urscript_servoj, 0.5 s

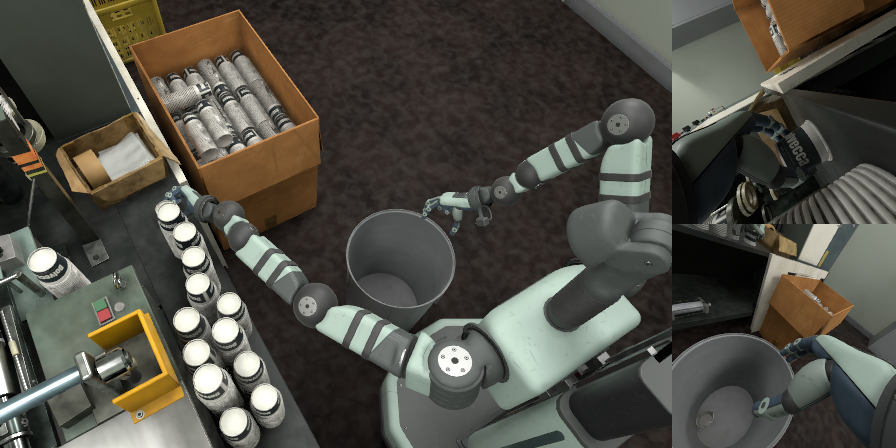R joints 142 18 14 134 -9 17 -19, 413 -71 597, -13 35 -93, 94 35 0, 71, tips 12 -3 104, 20 80 105, 5 81 105, -8 33 55. L joints 74 33 128 29 11 29 172, 758 522 643, 30 83 -47, -94 35 1, 44, tips 13 -10 104, 20 -67 105, 5 -67 105, -8 -35 51. Torso joints 377. Camera 28 545 1726, 40 -29 -87, -51 -86 5
servoj([2.4751, 0.3203, 0.2479, 2.3372, -0.1650, 0.3036, -0.3386]) # right
rq_move(31) # right
set_thumb([0.012, -0.003, 0.104]) # right
set_index([0.020, 0.080, 0.105]) # right
set_middle([0.005, 0.081, 0.105]) # right
set_ring([-0.008, 0.033, 0.055]) # right
servoj([1.2978, 0.5714, 2.2410, 0.5081, 0.1954, 0.5148, 2.9997]) # left
rq_move(115) # left
set_thumb([0.013, -0.010, 0.104]) # left
set_index([0.020, -0.067, 0.105]) # left
set_middle([0.005, -0.067, 0.105]) # left
set_ring([-0.008, -0.035, 0.051]) # left
set_torso([0.377])

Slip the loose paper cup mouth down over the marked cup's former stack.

servoj([2.4665, 0.3239, 0.2514, 2.3371, -0.1621, 0.3101, -0.3434]) # right
rq_move(30) # right
set_thumb([0.013, -0.002, 0.104]) # right
set_index([0.020, 0.081, 0.105]) # right
set_ring([-0.008, 0.033, 0.056]) # right
servoj([1.2933, 0.5694, 2.2429, 0.5053, 0.1901, 0.5115, 2.9971]) # left
rq_move(164) # left
set_thumb([0.013, -0.014, 0.104]) # left
set_middle([0.005, -0.065, 0.105]) # left
set_torso([0.411])
